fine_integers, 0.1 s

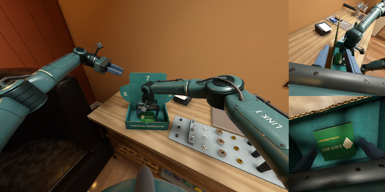R 545 -16 38, 1 2 -100, 4 100 2, 110. L 629 136 301, -1 -91 -41, -100 2 -1, 40. Base. Camera 117 0 510, 80 0 -59, 0 -100 0
54502,-1644,3815,658,31344,274,10961,62874,13562,30139,14919,-15268,9760,3990,0,0,0

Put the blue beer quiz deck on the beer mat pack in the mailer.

54494,-2434,10615,791,31252,140,8761,62836,13556,30220,14917,-15274,9769,3990,17,11,-3
